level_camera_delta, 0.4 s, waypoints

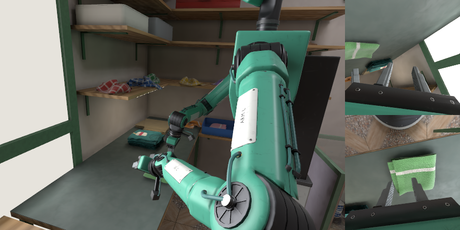R 12 489 910, -15 99 5, -29 1 -96, 42. L -103 422 675, -53 48 70, -82 -50 -28, 46. Base. Camera 1387, 1 28 96, 100 -5 0

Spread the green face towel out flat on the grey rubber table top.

R506527494501500499495 L500500500 B500500500
